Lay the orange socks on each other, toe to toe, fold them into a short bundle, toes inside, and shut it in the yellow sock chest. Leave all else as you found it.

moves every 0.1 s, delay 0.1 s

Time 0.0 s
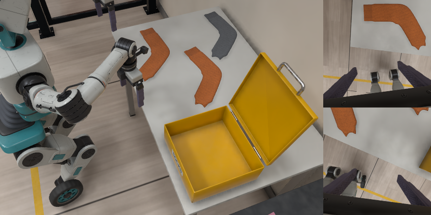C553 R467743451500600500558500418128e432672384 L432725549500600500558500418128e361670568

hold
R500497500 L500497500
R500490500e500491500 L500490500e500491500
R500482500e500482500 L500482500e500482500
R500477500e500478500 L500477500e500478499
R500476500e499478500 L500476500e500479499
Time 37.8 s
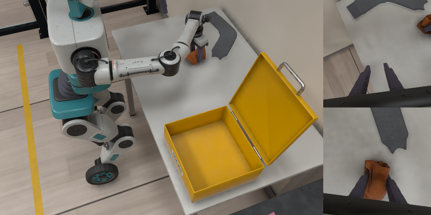C553 R544769534511599508558500418039e506704460 L504743599521598501506500400042e422678631

R500501501500500500490
R500501501500500500490
hold
hold
hold
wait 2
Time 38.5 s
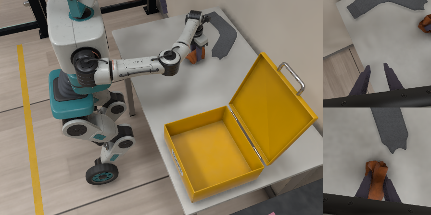C553 R544769534511599508558500418030e506704460 L504743599521598501506500400042e422678631

hold
hold
R500499498
R499487488500502501500
R500472476500505501509
R500459466500507501490
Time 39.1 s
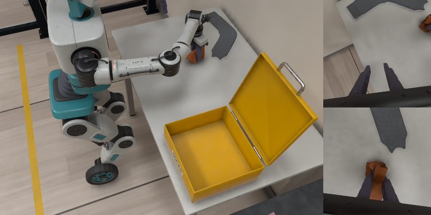C553 R544765531511599508556500417024e507701455 L504743600521598501506500400042e422678631

R500453460500508502500
R499451457500509502500
R499453455499509502497
R499460450499510502503
R499474458499509502500
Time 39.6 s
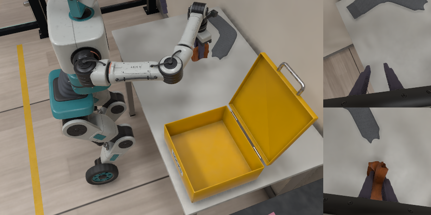C553 R544740508511599506543501410021e506690434 L504743599521598501506500400042e422678631

R500489479
hold
hold
R500500500500500500500
hold
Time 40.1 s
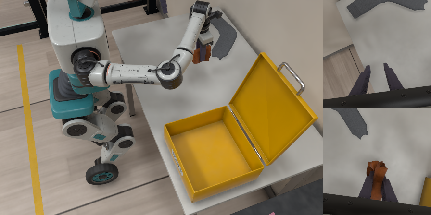C553 R544735499510599505538501407026e506689430 L504743599521598501506500400042e422678631

hold
R500500500
R500500499
R500498486500503500500
R499495468500507501500
R499493453500509502500
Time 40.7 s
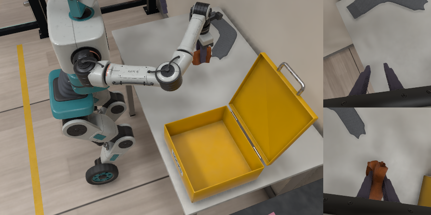C553 R543734492510599505533501406026e504689425 L504743599521598501506500400042e422678631

R499493444500511502500
R499494439500512502500
R499496438499513502500
R499498437499514502500
R499499437499513503500
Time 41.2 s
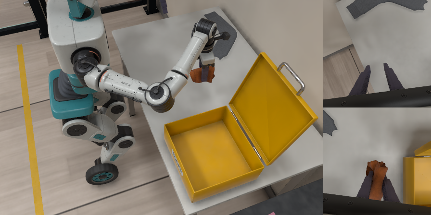C553 R543732459508600503510502401026e494691402 L504743599521598501506500400042e422678631

R499500437499513503500
R499500438499513502500
R498500438499513502500
R499500438499513502500
R499501438499513502500
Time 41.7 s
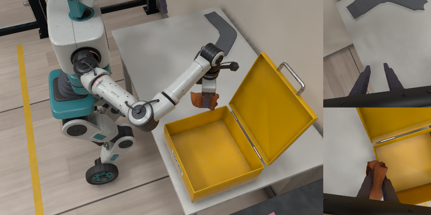C553 R542732424504600501486502401026e481693386 L504743599521598501506500400042e422678631

R499503438499513502500
R499512441499513502500
R499525447499513502500
R499540463499509501500
R500552480
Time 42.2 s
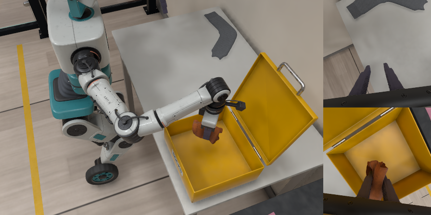C553 R542743395500600500464500407026e471697379 L504743599521598501506500400042e422678631

R500552492
R500546498
R500536500500500500500e497503498
R500527500e499501498
R500515500
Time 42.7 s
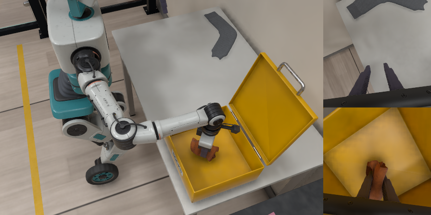C553 R542766393500600500464500407026e468700377 L504743599521598501506500400042e422677631

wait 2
R500501500
hold
R500501500500500500540
R501500500500500500540
R501499500500500500540
R500499500500500500540
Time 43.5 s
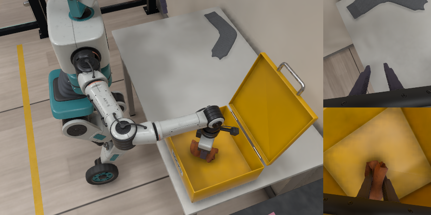C553 R542767393500600500464500407026e468700377 L504743599521598501506500400042e422678631

R500499500500500500540
R500497500500501500540
R500494500500501500540
R500484500500500500540
R500471500500500500540
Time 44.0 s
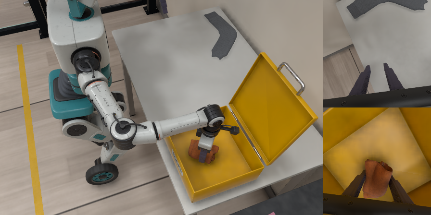C553 R542763393500600500464500407066e468700377 L504743599521598501506500400042e422678631

R500456501500500500540
R500445501500500500540
R500443500500500500525
R500448500
R500467500
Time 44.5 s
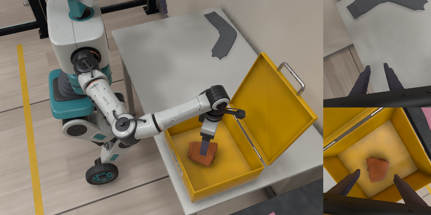C553 R542735393501600500464500407109e472695379 L504743599521598501506500400042e422678631

R500489500
hold
R500501500
hold
hold
hold
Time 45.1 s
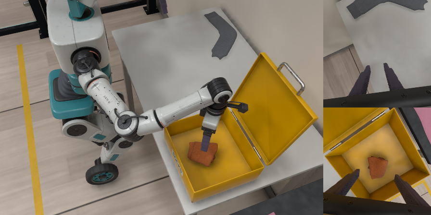C553 R542732393500600500464500407110e473694380 L504743599521598501506500400042e422678631

R509484504505506493460
R519467508511512485460
R523456510514516481460
R526452511515518479500
R528450511516518478500
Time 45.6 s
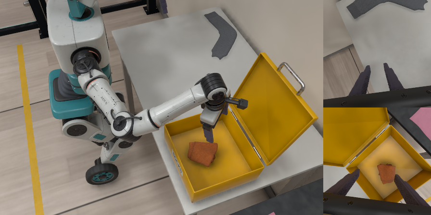C553 R551714397529595516447529420091e470692378 L504743599521598501506500400042e422678631

R529450510516518477460e485497492
R530451510516518477460
R531451510516518478500
R535450511515518479500
R539448512515517479500
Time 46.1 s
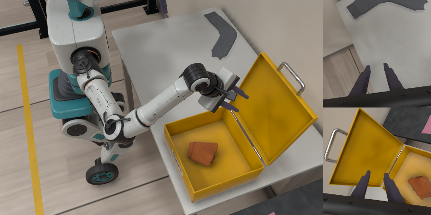C553 R569686403571567522446571455030e466691376 L504743599521598501506500400042e422677631

R540449512514516479500
R539453511513515481500
R533461510511513483500
R526470507509511486500
R514483503505506492500
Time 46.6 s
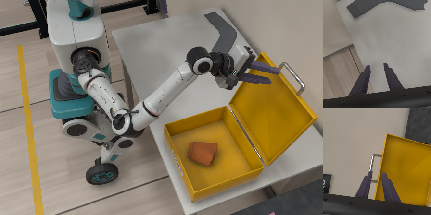C553 R588663408593536513466593487030e473689380 L504743599521598501506500400042e422677631

R505495501
hold
hold
hold
hold
R514504502
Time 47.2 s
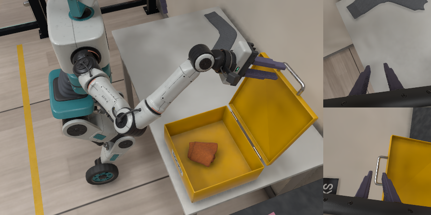C553 R589661409593533512468594488030e474689381 L504743599521598501506500400042e422677631

R527508503
R531510505e515495513
R526509504
R520506502
R517506502
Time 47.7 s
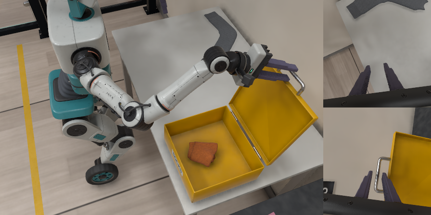C553 R602666410593534512468594488030e481688387 L504743599521598501506500400042e422678631

R510504501
hold
hold
hold
hold
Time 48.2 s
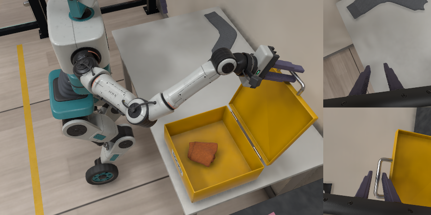C553 R606667411593534512468594488030e483688388 L504743599521598501506500400042e422678631

R500500500500501500479
hold
hold
hold
hold
hold
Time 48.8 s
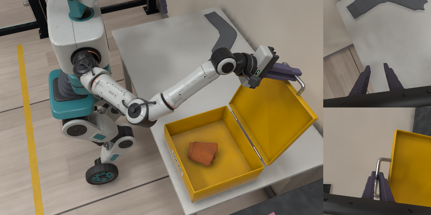C553 R605668411593534511467594489012e483688388 L504743599521598501506500400042e422678631

R495496499500499500500
R485494495499499501500
R473492491498500503500
R464491487497500504500
R457493485497500505500
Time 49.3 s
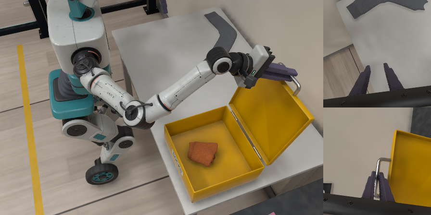C553 R597666408592538511463592488012e478687384 L504743599521598501506500400042e422678631

R452495483497500506500
R450499483497500506500
R450503482496500506500
R450508482496500507500
R451512483497500507500
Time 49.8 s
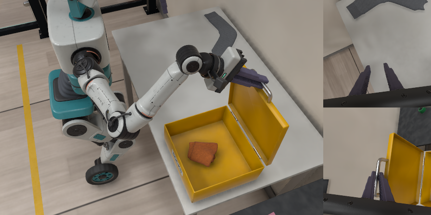C553 R570665398587548509453587483012e464690375 L504743599521598501506500400042e422678631

R452517483497500508500
R453521483496500508500
R455524484496500508500
R457529485497500508500
R459532485497500508500
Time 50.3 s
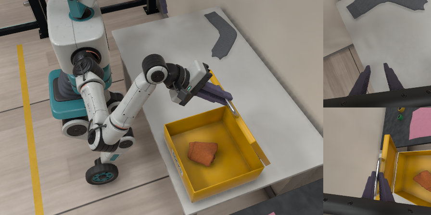C553 R544676389580560506442579479012e448698368 L504743599521598501506500400042e422678631

R461535486497500508500e467517495
R464537487497500508500e468519497
R466540488497500508500
R468543488498500508500
R470545489498500508500
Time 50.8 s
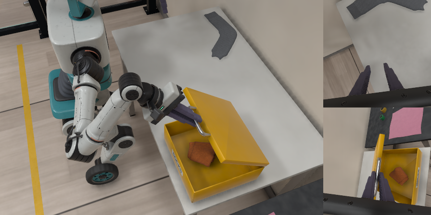C553 R523696381571570503433570475012e427708367 L504742599521598501506500400042e422677631

R475545491498500508500e468516505
R478546492498500508500e472515506
R482545493498500507500e474513507
R485543494498500507500e477510508
R489538496499500506500e482506507
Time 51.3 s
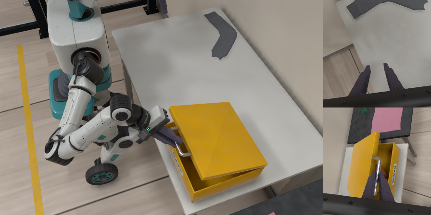C553 R511721377562579500425559472011e410717371 L504743599521598501506500400042e422678631

R492533497499501505500e486505506
R495527498499501505500
R497519499500500504500
R498514499
R499510499
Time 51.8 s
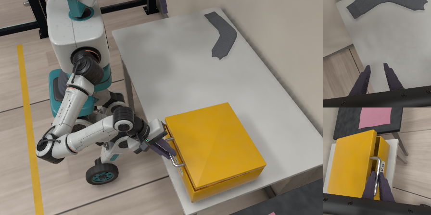C553 R507737375555583498420552470011e404718373 L504743599521598501506500400042e422677631

R499506499500501501500
R499505499500501502500
R499505499
R500505499
R500505499500500501500
